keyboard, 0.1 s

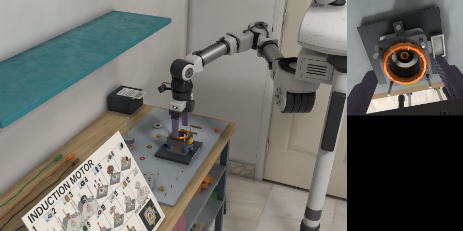R 42 803 1464, 0 100 0, 39 0 92, 82. Base. Camera 1733, 1 46 89, 100 -2 0

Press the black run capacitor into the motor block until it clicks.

> a4 r7 s3 q2
